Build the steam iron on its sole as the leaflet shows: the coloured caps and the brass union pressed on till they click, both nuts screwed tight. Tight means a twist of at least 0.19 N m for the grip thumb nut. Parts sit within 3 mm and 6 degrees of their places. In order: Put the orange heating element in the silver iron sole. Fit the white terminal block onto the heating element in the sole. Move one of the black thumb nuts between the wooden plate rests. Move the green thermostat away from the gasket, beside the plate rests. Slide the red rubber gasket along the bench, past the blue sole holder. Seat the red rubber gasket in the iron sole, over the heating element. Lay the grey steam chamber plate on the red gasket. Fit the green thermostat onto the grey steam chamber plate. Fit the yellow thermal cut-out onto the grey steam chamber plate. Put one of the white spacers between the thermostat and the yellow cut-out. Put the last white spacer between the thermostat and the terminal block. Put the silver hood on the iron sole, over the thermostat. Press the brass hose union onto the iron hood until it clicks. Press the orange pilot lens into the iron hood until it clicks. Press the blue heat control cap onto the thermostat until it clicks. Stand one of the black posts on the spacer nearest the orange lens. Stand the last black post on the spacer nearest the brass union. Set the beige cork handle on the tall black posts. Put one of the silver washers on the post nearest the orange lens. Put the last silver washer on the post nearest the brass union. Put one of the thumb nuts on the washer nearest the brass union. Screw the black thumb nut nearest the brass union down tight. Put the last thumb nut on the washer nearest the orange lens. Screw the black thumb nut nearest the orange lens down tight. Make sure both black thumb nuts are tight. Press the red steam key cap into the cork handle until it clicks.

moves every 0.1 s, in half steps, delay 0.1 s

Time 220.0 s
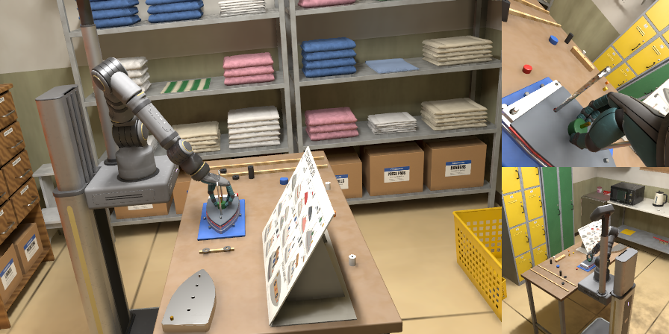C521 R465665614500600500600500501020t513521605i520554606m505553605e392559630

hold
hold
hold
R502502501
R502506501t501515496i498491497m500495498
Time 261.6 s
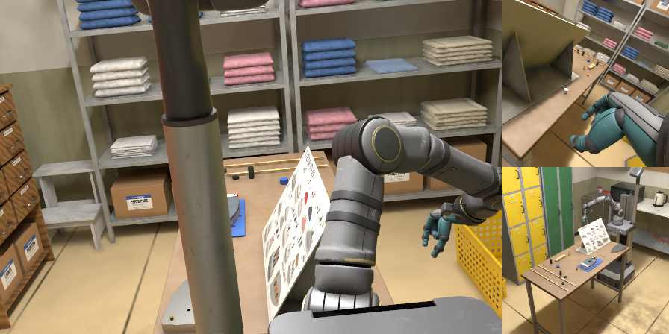C521 R584642489465594497492500600019t512517604i513562605m506537562e541565438

R425542610501506498500
R424542608501506498500
R426542608500506500500
R426544608
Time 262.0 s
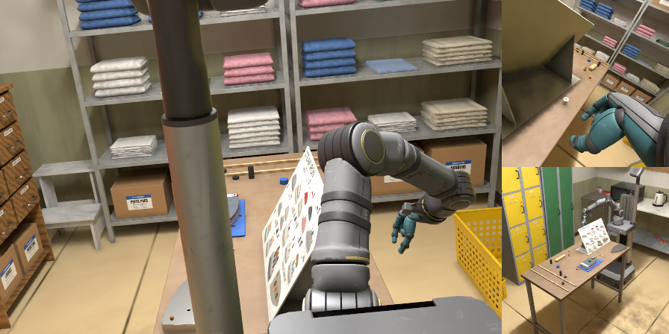C521 R572649506466594498495500600019t512517604i513562605m506537562e536568443

R426544608501506498500
R427542604
R433540598503506500500
R449540572
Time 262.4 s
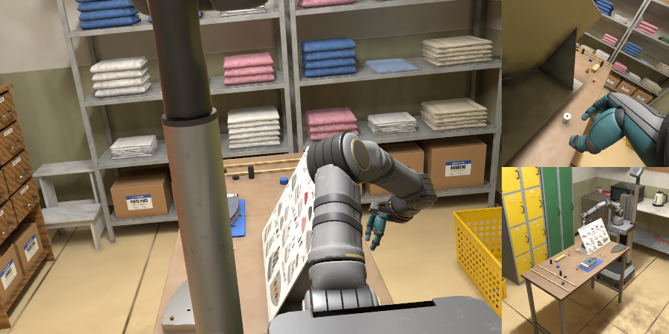C521 R560656523466594498497501600019t512517604i513562605m506537562e532575450

R468540547
R486528522
R495516509
hold
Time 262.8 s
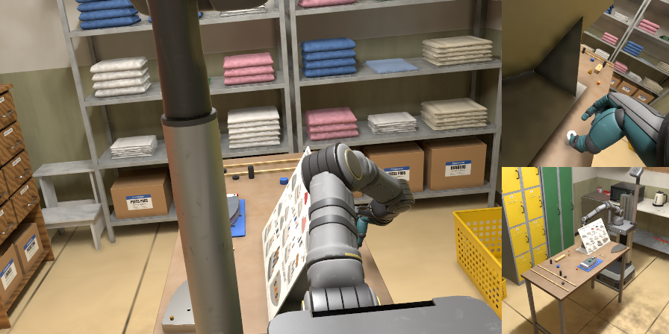C521 R554663533466594500499500600019t512517604i513562605m506537562e530581454

hold
hold
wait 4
R498520499
R498540496
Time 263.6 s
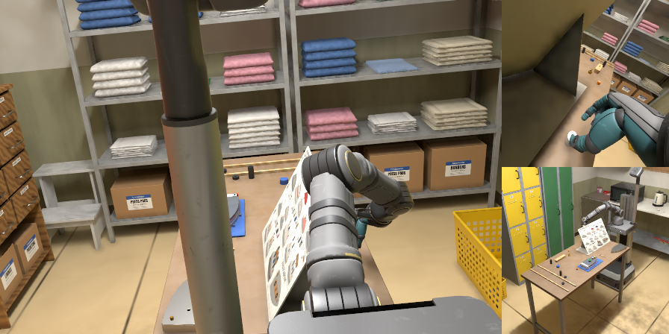C521 R553663533466594500499500600019t512517604i513562605m506537562e530581454

R498556496
R498554499
R500540500
hold
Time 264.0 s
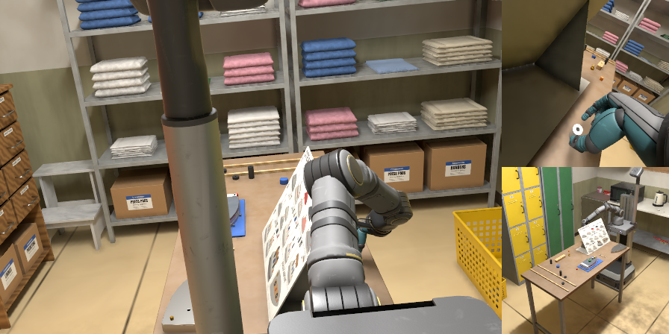C521 R553670533466594500499500600019t512517604i513562605m506537562e531584456

R501508498
Rt501503500i500497500
Rt501505500i500495500
Rt500505500i500495500
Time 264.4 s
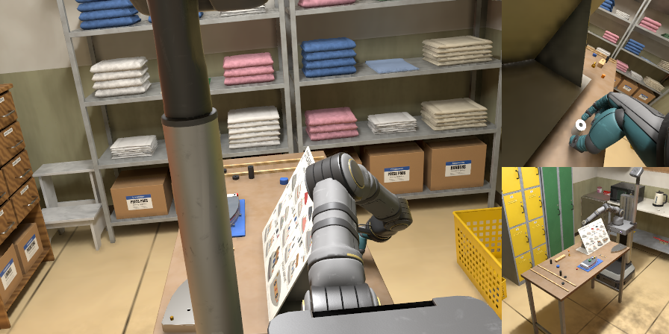C521 R553673532466594500499500600019t512518604i513561605m506537562e532586457

Rt500504500i500495500
Rt500504500i500495500
Rt500504500i500495500
Rt500504500i500494500
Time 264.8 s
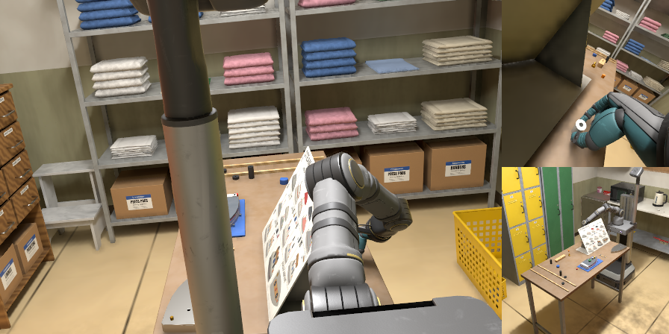C521 R553673532466594500499500600010t513523604i513555606m506537562e532586457

Rt500504500i501494500
Rt500502499i500496499
Rt500506498i501493497m500500499
Rt501511497i502490496m500500497
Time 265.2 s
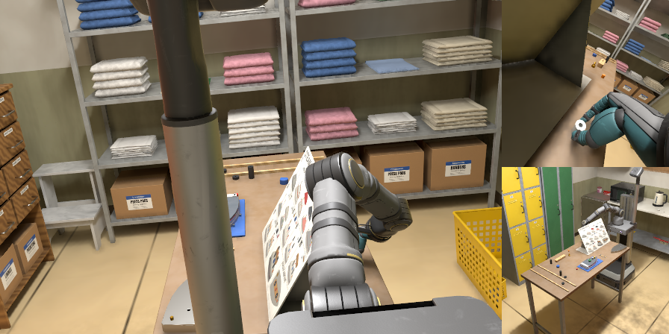C521 R553673532466594500499500600006t513525605i513551606m506537562e532586457

Rt501511497
Rt501512497i501490497m500500497
Ri501490497m500500497
hold
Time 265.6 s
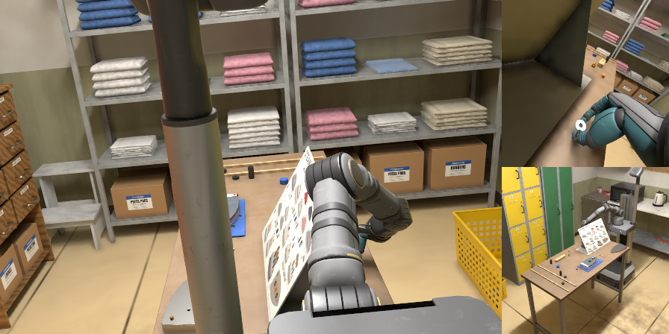C521 R553673532466594500499500600005t513526604i514550605m506537559e532586457

Rm500500497
hold
hold
R503472497t502510497m500500498
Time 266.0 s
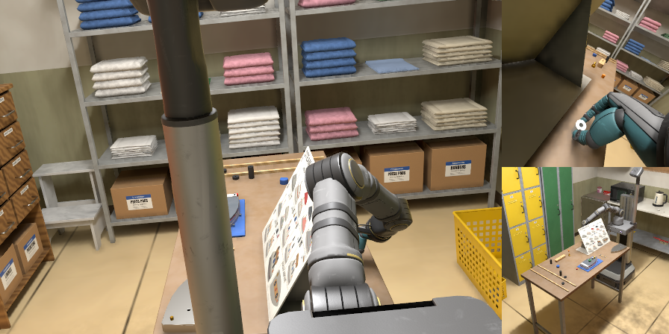C521 R553673532466594500499500600005t512526604i513551606m506537555e532586457

R509446489
R528428461500498500500
R548430431m500501498
R565436405500496500500
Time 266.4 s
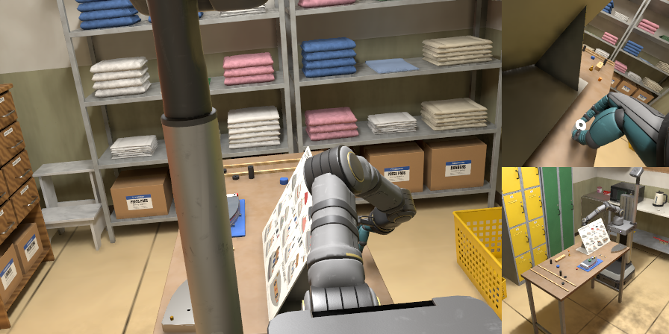C521 R555667531466594500499499600005t513526604i513551606m506537554e531582455

R574440395500494500500
R576442389
R578444387497494500500
R579444386497494500500
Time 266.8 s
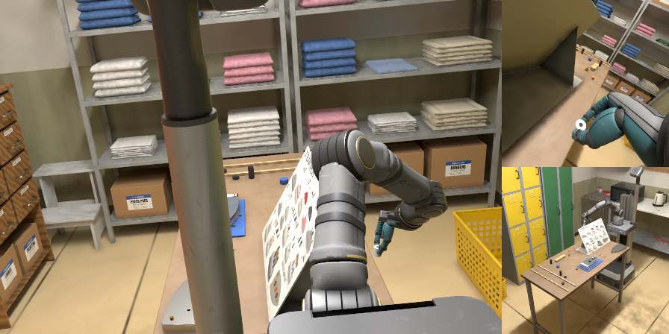C521 R565657515466594500497499600005t513526604i513551606m506538552e534572447

R579446386497494500500
R579446386499494502500
R579444386499494502500
R579444386499494502500
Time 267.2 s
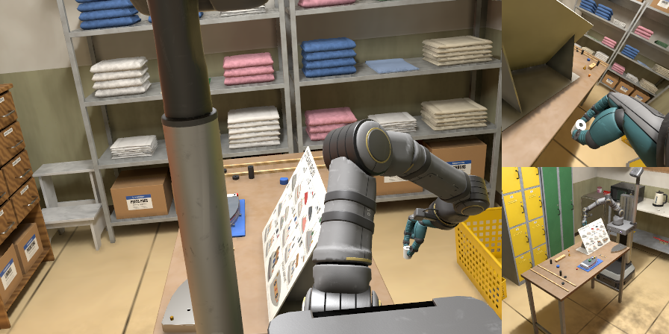C521 R578648497466594499494499600005t513526604i513551606m506538552e539566440

R578444387
R576446389497494500500
R573450396
R560458414500496500500
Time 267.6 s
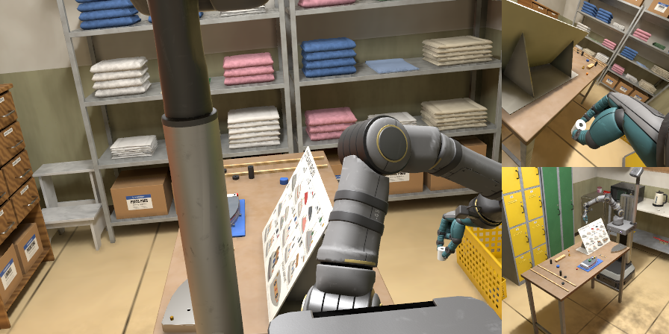C521 R590640480466594498492500600005t513526604i513551606m506538552e544563435

R544468435500496500500
R525480461
R514490480
hold
